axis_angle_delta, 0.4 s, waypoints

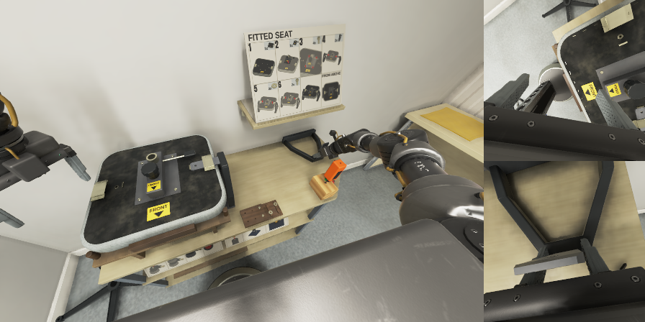R 624 -626 49, 49 5 -87, 9 -100 0, 53. L 378 313 452, -11 13 -99, 81 -56 -16, 110. Base. Head -15 50. Camera 124 -20 751, 62 -17 -77, -26 -97 0

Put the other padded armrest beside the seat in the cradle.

right position: 0.0 0.0 0.0; gripper: 4.5
left position: 0.0 0.0 0.0
base: 0.0 0.0 0.0
